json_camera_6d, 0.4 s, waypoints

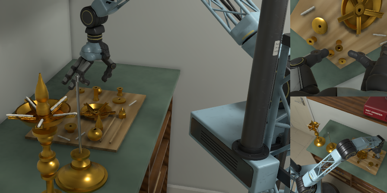R -206 -64 1663, -3 90 43, -83 22 -52, 56, tips 0 -41 164, 30 124 157, 0 38 166, -30 125 157. Base. Camera 756, 3 -90 -43
{"arm": {"position": [-0.206, -0.064, 1.663], "rotation": [0.559, 0.370, -0.742, -0.829, 0.216, -0.516], "gripper": 0.056, "thumb": [0.000, -0.041, 0.164], "index": [0.030, 0.124, 0.157], "middle": [0.000, 0.038, 0.166], "ring": [-0.030, 0.125, 0.157]}, "base": [0.000, 0.000, 0.000]}

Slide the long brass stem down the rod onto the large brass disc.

{"arm": {"position": [-0.208, -0.032, 1.678], "rotation": [0.559, 0.370, -0.742, -0.829, 0.216, -0.516], "gripper": 0.039, "thumb": [0.000, -0.036, 0.161], "index": [0.030, 0.122, 0.159], "middle": [0.000, 0.027, 0.160], "ring": [-0.030, 0.123, 0.159]}, "base": [0.000, 0.000, 0.000]}
